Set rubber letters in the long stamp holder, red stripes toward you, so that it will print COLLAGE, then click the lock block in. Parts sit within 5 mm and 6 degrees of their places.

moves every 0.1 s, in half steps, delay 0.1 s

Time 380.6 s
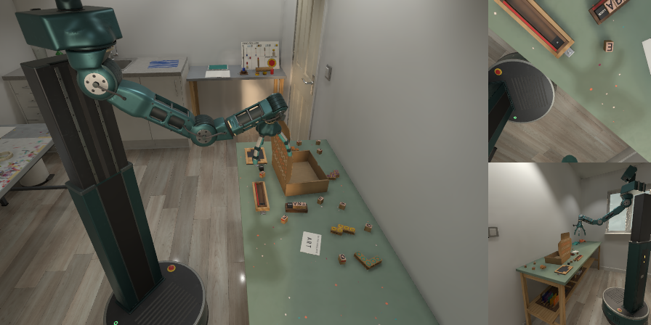C534 R522653501505600501529500404148t500416653i573542653m427542653e462614473

hold
R503500494500502498500t500506500i495497500m505497500
R510500485498506496500t500512500i490494500m510494500
R519500474497512494500t500511500i490494500m510494500
R527498465495518492500t500509500i491495500m509495500
R532498458495522490500t500506500i491495500m509495500
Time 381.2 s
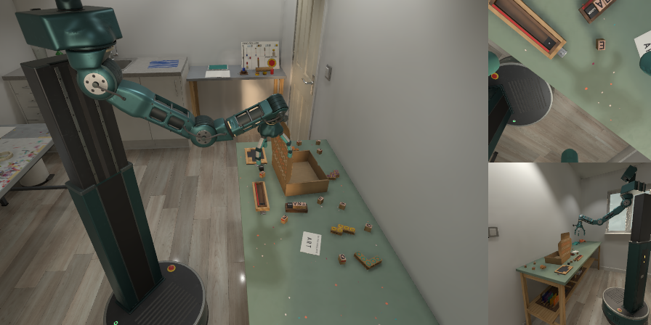C534 R525653497508600500524498403128t500427653i563536653m437536653e462614472

R537498454493524487500t500505500i491495500m509495500
R539498450492526485500t500505500i491495500m509495500
R541498449492528485500t500507500i491495500m509495500
R539498452493526487500t500508500i491495500m509495500
R536498456493522489500t500508500i490494500m510494500
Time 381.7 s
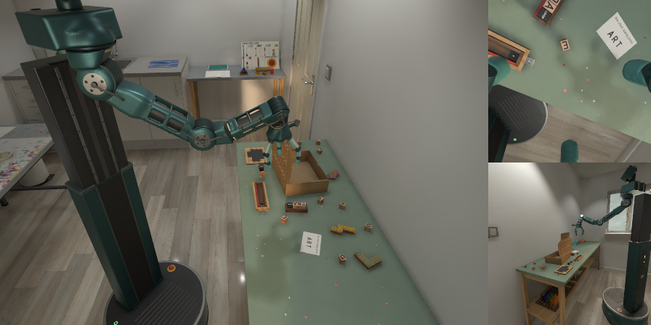C534 R535653485518598491500490400102t500437653i550529653m450529653e462615468

R529498465495516490500t500508500i490494500m510494500
R521500472497512494500t500508500i490494500m510494500
R512500483498506496500t500508500i490494500m510494500
R505500493t500508500i495497500m505497500
R500500500500500498500t500511500i495497500m505497500
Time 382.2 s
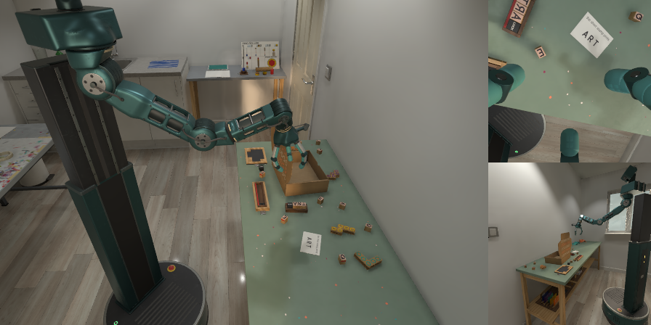C534 R541653477522596485489487401072t500449653i536521653m464521653e463613465

Rt500512500
Rt500505499i492496498m508496498
R500500500t500502500i499499500m501499500
R500502500t500502499i498499499m502499499
R500510500t500516496i485491494m515491494e502508500
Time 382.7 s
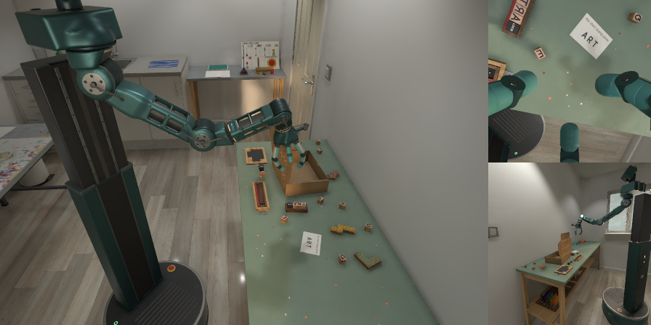C534 R541653477522596485488487401056t500460653i530517652m470517652e463614465

R500520500t500503500i501501500m499501500e500520500
R500532500t500500501e500532500
R500540500e500540500
R500548500e500544500
R500554500t500499500e498546500
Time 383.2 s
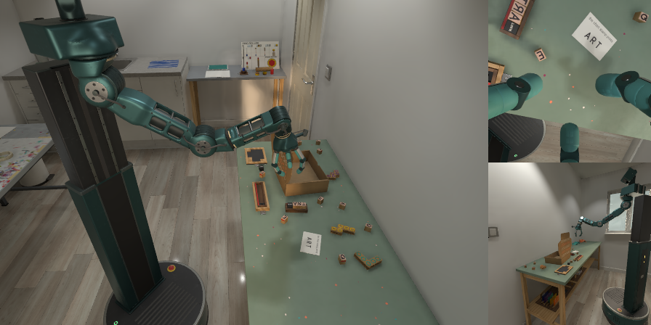C534 R541660477522596485489487401054t500464652i530518652m470518652e463620465

R500548500e500544500
R500542500e500544500
R500540500e500544500
R500544500e500544500
R500546500e500544500
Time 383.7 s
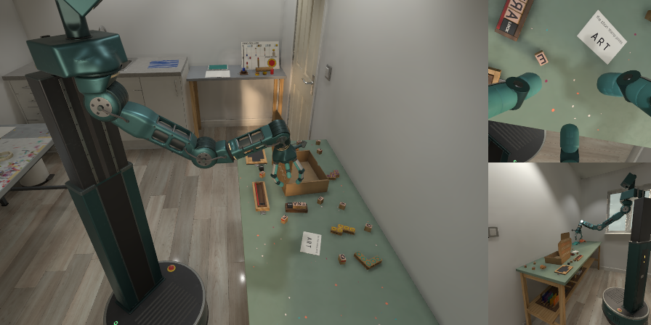C534 R541672477522596485489487401055t500464652i531518652m469518652e462631465

R500542500e500542500
R500540500e500542500
R500542500e500542500
R500542500e500542500
R500540500e500542500
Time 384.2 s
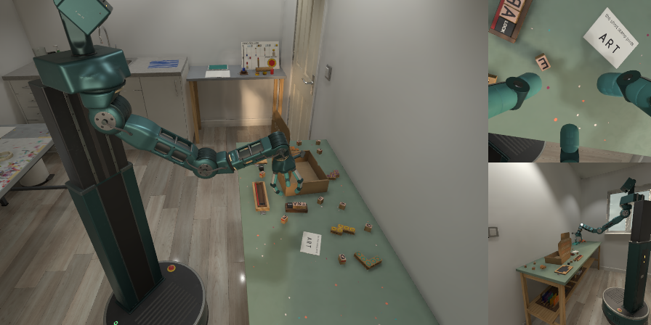C534 R541684477522596485489487401056t500464652i531518652m469518652e462642465

R500540500e500542500
R500540500e500542500
R500540498e500542500
R498542498e500542500
R500542500e500540500
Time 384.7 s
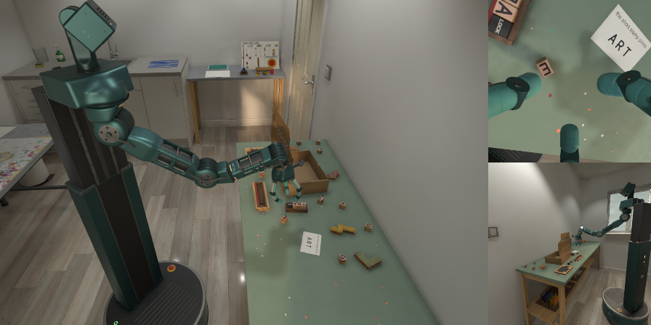C534 R541694477522596485489487401056t500464652i531518652m469518652e462653465

R500540500e500540500
R500538500e502540500
R500538500e500542500
R500542500e500542500
R500540500e500542500
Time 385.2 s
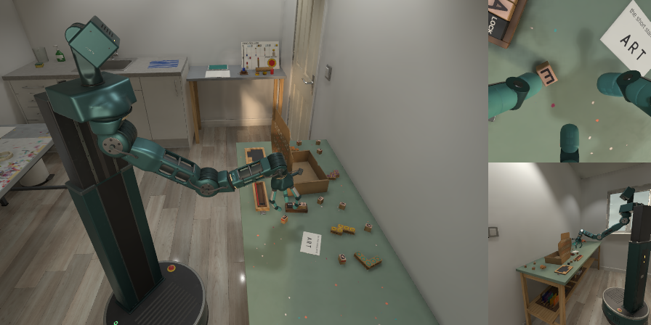C534 R541705477522596485489487401056t500464652i531518652m469518652e462664465

R500532500e502540500
R500520500e502530500
hold
R498502500
hold
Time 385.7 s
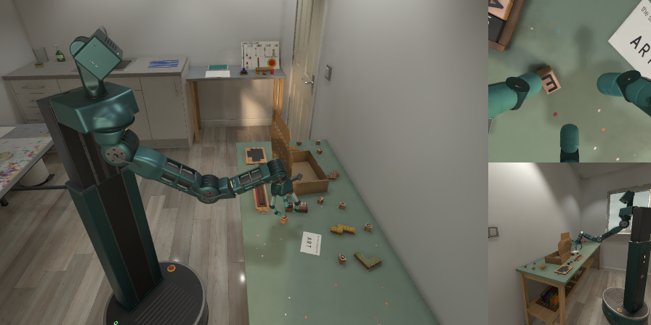C534 R541710477523596485489487401056t500464652i531518652m469518652e463672465

hold
hold
R506502503500504500500
R515502508500508498500
R522500514499512494500
R526500515499514492500
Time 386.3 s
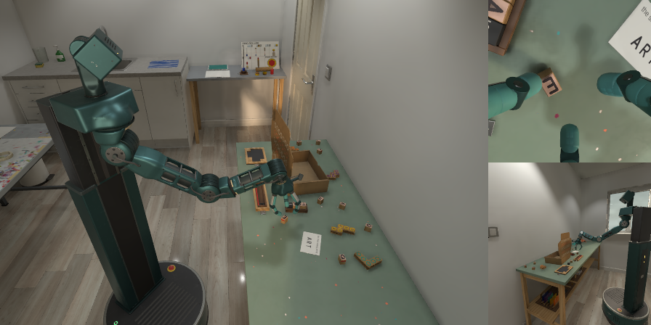C534 R542711478522596484486487402056t500464652i531518652m469518652e463671466

R522504514499512494500
R515508510500508496500
hold
hold
hold
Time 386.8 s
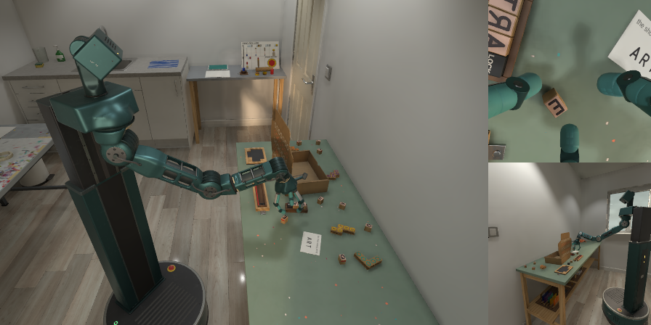C534 R547712481525595482477488403056t500464652i531518652m469518652e464669468

hold
R491508495496500496500
R481514492491500491500
R477520492489500487500
R479520494486500483500
R483528496486500483500
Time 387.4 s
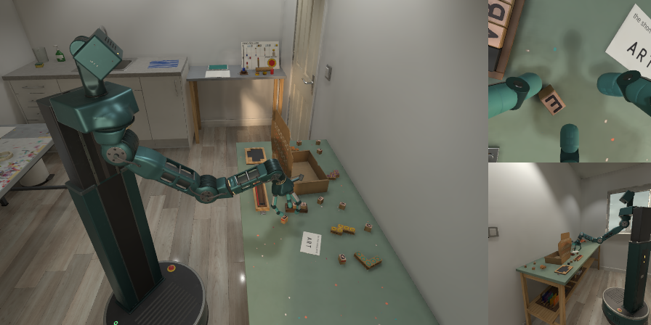C534 R544714480530593477476484404056t500464652i531518652m469518652e459676469

R488536497489500487500
R494536499493500493500
R500530500
R500520500
R500514500
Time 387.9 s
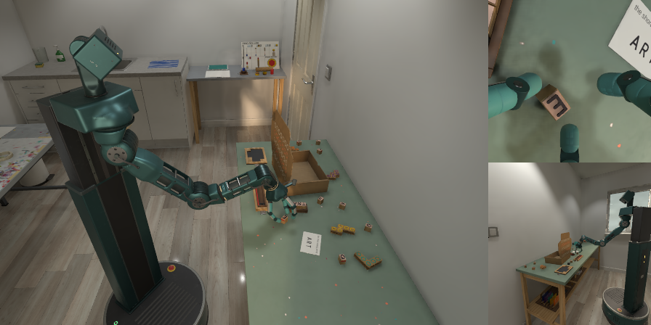C534 R542722479539587470474479406056t500464652i531518652m469518652e452684470

hold
hold
hold
Rt500505500i496497500m504497500
Rt500511500i491495500m509495500
Rt500512500i490494500m510494500
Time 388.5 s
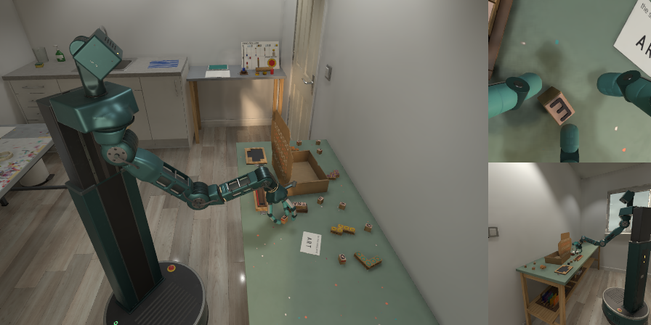C534 R542723479538587470475479406054t500465652i531518652m469518652e451684470

Rt500512500i490494500m510494500
Ri493496500m507496500
Rt500504498i495497498m505497498
Rt500506497i493496496m508495496
Rt500508496i492495495m511494494
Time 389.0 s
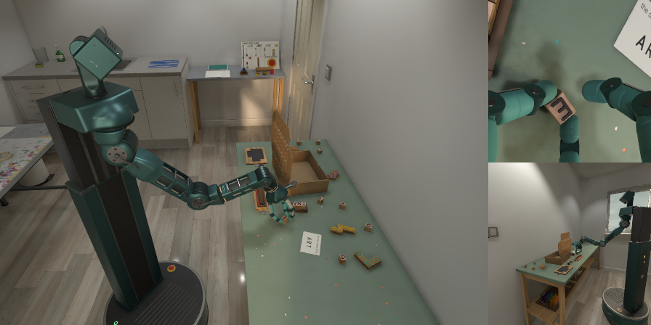C534 R542723479538587470475479406028t500478653i518511652m480512653e451684470

R500498500
R500494500t500508497
R500482500i498499500
R500472498m509494496
R505462491506502497500
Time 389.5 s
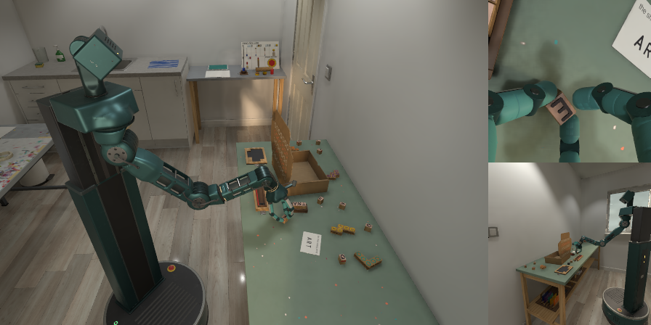C534 R542722479538587470475479406020t500478652i510506647m481511651e452684470

R510458483514502495500
R512462479515502492500
R510472479513502493500
R507484485
R503494494504500500500
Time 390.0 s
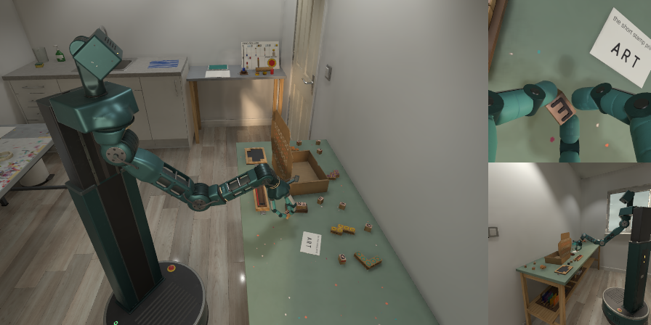C534 R544713475542588478473489405020t500479652i510506648m481511652e453683466

hold
hold
hold
B500500498
B500500492
B500500483
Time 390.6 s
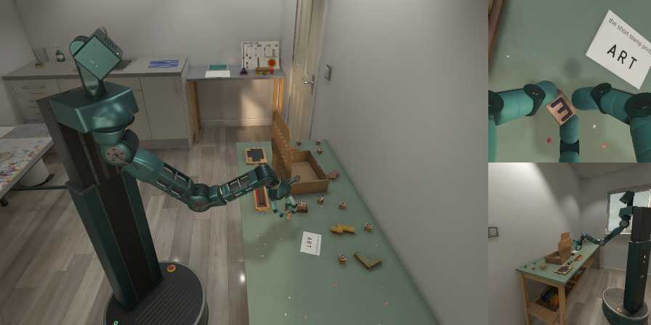C534 R544712474542588479472491404020t500479652i510506648m481511652e453683465

B500500473
R500500498 B500500465
B500500456
R500500498 B500500449
R500500498 B500500441
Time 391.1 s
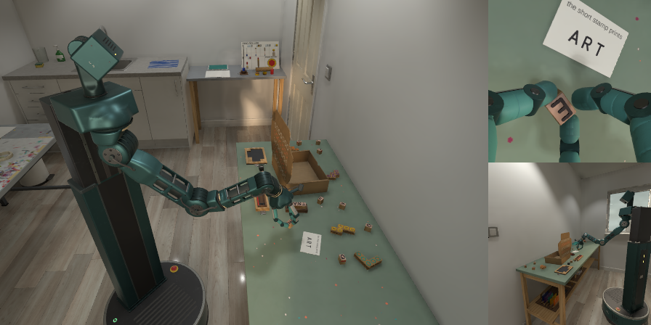C534 R544712458540588475463490408020t500479652i510506648m481511652e452683458

B500500435
B500500429
R498500498 B500500424
B500500420
B500500416
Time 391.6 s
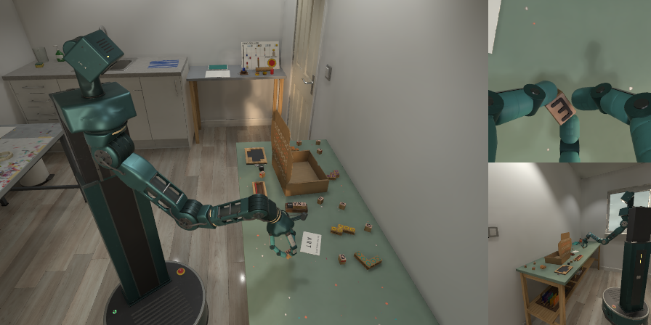C534 R535712419533588466442490419020t500479652i510506648m481511652e446683440

R500498500500502498500 B500500414
B500500413
R500500500500500500500 B500500413
B500500414
B500500415
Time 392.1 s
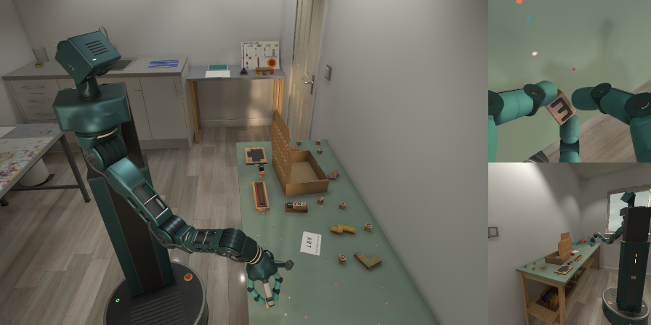C534 R511712373521588458420491441020t500479652i510506648m481511652e433683421

B500500417
B500500421
B500500426
B500500431
B500500437
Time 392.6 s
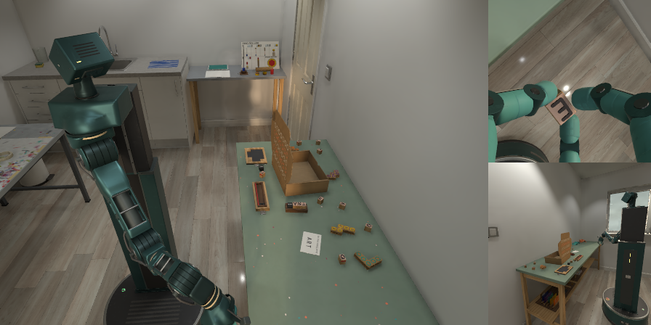C534 R477712338508588454407491466020t500479652i510506648m481511652e416683407

B500500444
B500500452
R502498502 B500500460
B500500468
B500500477
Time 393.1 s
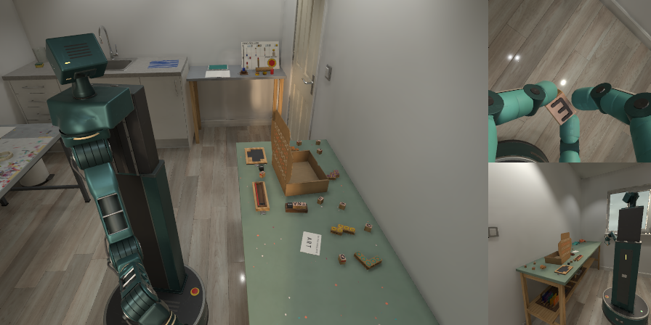C534 R449712322499588453402491484020t500479652i510506648m481511652e403683400

B500500487
R502500502
B496500500
Rt500508497m509493496 B490500502
Rm509493496 B482500502
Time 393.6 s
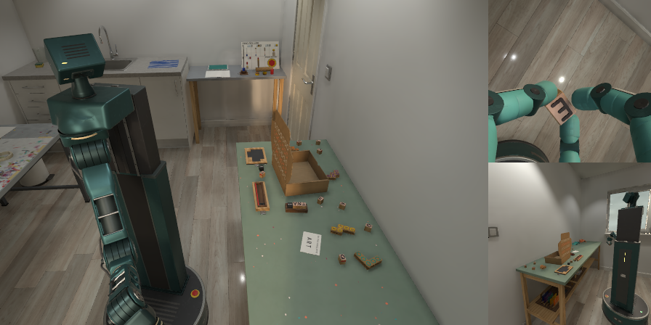C534 R443712319497588453401491489020t500479652i510506648m481511652e399683400

Rm509493496 B475500503
Rm509493496 B469500504
Rm509493496 B463500506
Rm509493496 B457500506
Rm509493496 B451500507
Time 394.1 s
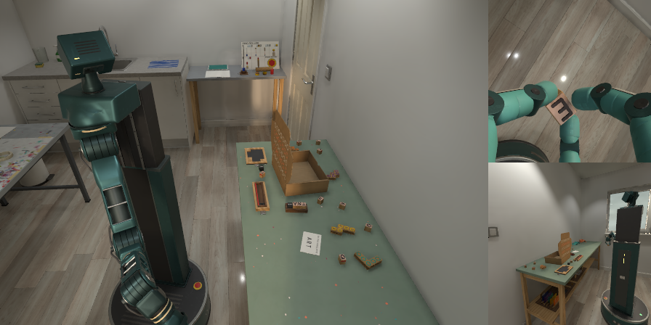C534 R447712333498588453401491488020t500479652i510506648m481511652e403683413

Rm509493496 B446500507
Rm509493496 B441499508
Rm509493496 B437499508
Rm510493496 B434499508
Rm510493495 B430500507
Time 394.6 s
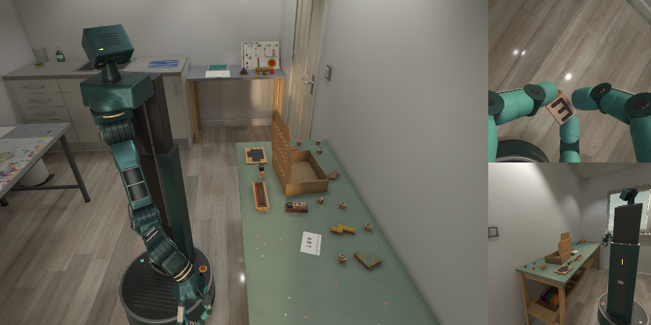C534 R457712363499588453402491485020t500479652i510506648m481511652e410683441

Rm510493495 B427499508
Rm509493495 B425499509
Rm509493496 B424499510
Rm509493496 B423499508
Rm509493496 B422499509
